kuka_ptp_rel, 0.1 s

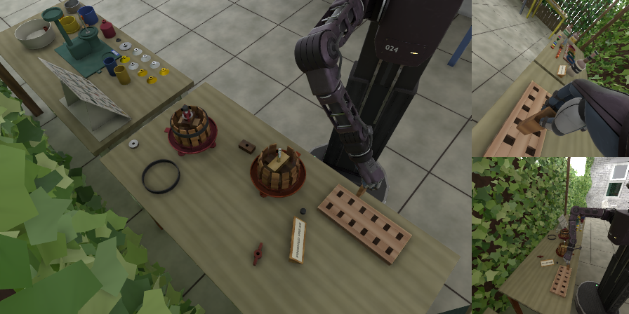R joints 99 10 -147 104 -6 -16 113, 436 40 182, 1 2 -100, 44 90 2, 4, tips 13 31 104, 20 47 105, 5 47 105, -8 34 50, -18 33 45. Torso joints 818. Base. Camera 1018 -85 1082, -47 -28 -83, -42 91 -7

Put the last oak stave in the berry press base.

PTP_REL {A1 0.53, A2 5.98, A3 -0.16, A4 5.86, A5 0.50, A6 -4.53, A7 -1.63}
GRIP(0.0)
SET_ring({ring_x 0.1, ring_y 0.5, ring_z -1.4})
